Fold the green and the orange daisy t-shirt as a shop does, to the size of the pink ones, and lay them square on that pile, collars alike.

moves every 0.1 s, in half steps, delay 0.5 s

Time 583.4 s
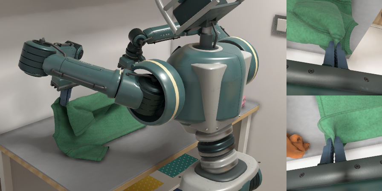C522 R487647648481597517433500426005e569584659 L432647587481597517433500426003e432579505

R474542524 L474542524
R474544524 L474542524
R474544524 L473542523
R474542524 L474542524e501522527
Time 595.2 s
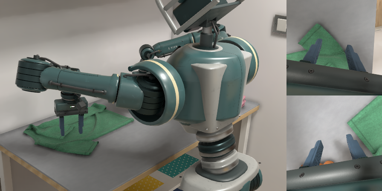C522 R507670658498600500405498468054e580595663 L441670572498600500405498467054e429590502

R483514493502532501500 L512514512500532500500
R483514495501532503500 L512514512500532500500e502502520
R483514493499532502500 L513514510500532500497
R485514494499530502497 L513514510499532502500
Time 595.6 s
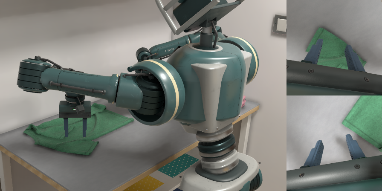C522 R503673657498600501400498491051e576597662 L444673574497600501400498491051e429592505

R485514494499530502500 L513516510501530503500
R485514495500530500500e480500496 L513514510502528501500
R485514495500528500500 L513514510500528500500
R485512494501528503500 L511514509499528502500
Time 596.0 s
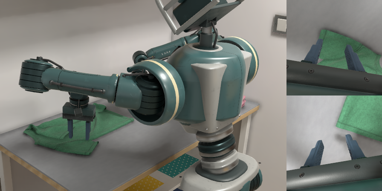C522 R499676655497600502401497515051e572598662 L447677577497600501401497515051e430593509

R487512494499526502500 L511512509499526502500
R487510494500524500500 L511510509500524500497
R487510494500524500497 L509510508500524500500
R489510495499522502500 L510510507500522500500
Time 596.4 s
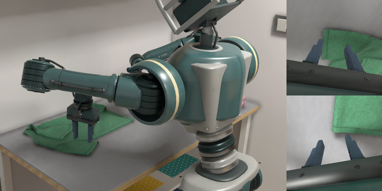C522 R496679654497600502407496537048e569600661 L450680579497600502407496537048e430594512

R491508496499520502496 L510510507500520500500e503500512
R491508496502518501500e488502497 L508508506502518501500e503498512
R493508497500514500500 L507508505502514501500
R494512498500508500500 L503514503500508500500
